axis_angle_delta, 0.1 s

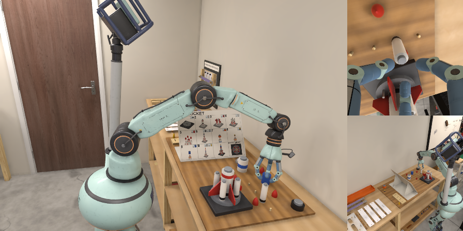R 580 -181 1003, -16 -16 -97, -66 -72 22, 37, tips 0 -26 147, 23 13 147, -23 13 147. Base. Camera -32 -922 1595, 23 91 -34, 97 -23 2

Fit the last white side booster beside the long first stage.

position: 0.0 0.0 -0.1; rotation: -0.14 -0.72 0.68 0.2; gripper: 3.7; thumb: 0.0 0.0 0.0; index: 0.0 0.0 0.0; middle: 0.0 0.0 0.0
base: 0.0 0.0 0.0
